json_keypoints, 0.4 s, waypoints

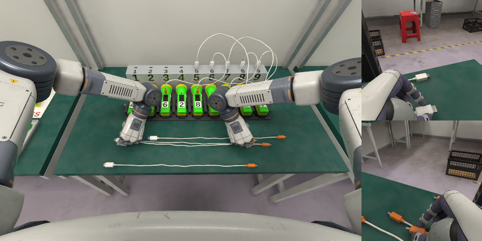R 432 -280 25, 8 -59 -81, -99 -12 -2, 0, tips 16 36 125, 16 58 126, 7 44 66, -10 40 59, -21 39 53. L 431 240 33, 3 60 -80, 100 -1 3, 3, tips 14 -34 124, 15 -60 126, 7 -44 66, -10 -41 58, -21 -40 53. Base. Head 0 55. Camera 123 0 605, 57 0 -82, 0 -100 0
{"right": {"points": [422.4, -209.5, 121.6, 442.4, -278.6, 25.0, 422.5, -281.0, 24.7], "thumb": [15.6, 36.5, 124.6], "index": [15.8, 57.7, 125.6], "middle": [6.7, 43.9, 66.5], "ring": [-9.7, 39.9, 58.7], "little": [-21.1, 39.3, 53.3]}, "left": {"points": [427.8, 168.6, 129.0, 442.6, 240.3, 33.2, 419.3, 240.5, 32.6], "thumb": [14.3, -33.8, 124.2], "index": [15.5, -59.9, 125.7], "middle": [6.6, -44.3, 65.8], "ring": [-9.8, -41.1, 57.7], "little": [-21.3, -39.6, 52.7]}, "base": [0.0, 0.0, 0.000], "head": [0.001, 0.961]}

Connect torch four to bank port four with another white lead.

{"right": {"points": [428.6, -216.6, 193.1, 449.8, -278.4, 92.0, 429.9, -278.7, 89.9], "thumb": [15.6, 46.4, 121.6], "index": [16.8, 49.6, 122.6], "middle": [6.7, 45.0, 63.2], "ring": [-9.7, 41.3, 56.5], "little": [-21.1, 40.3, 51.6]}, "left": {"points": [443.3, 162.2, 220.3, 461.6, 219.4, 115.9, 442.2, 216.0, 112.5], "thumb": [15.9, -51.8, 117.9], "index": [18.5, -41.5, 119.1], "middle": [6.6, -44.8, 63.2], "ring": [-9.8, -41.7, 56.4], "little": [-21.4, -40.7, 51.5]}, "base": [0.0, -0.2, 0.000]}
